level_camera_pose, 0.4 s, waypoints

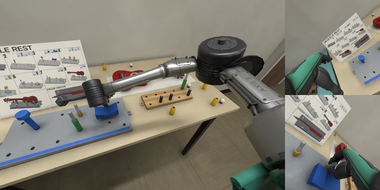R -151 395 363, 6 98 17, -26 -15 95, 5, tips 15 37 124, 24 60 127, 6 55 124, -10 43 56, -22 42 51. L -526 146 138, 1 100 0, 34 0 -94, 96, tips 15 12 123, 21 -106 124, 4 -106 125, -13 -107 122, -28 -104 102. Base. Head -20 36. Camera 471, 3 68 73, 100 -5 0
R462599341506598517474485595005t500500500i500500500m500500500r500500500l500500500 L368536285501600500534500406096t500500500i500500500m500500500r500500500l500500500 B500500500 E500500

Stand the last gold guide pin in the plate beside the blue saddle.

R469586344505599516475485596026t500487500i500512499m500515501r500499504l500499504 L368536284
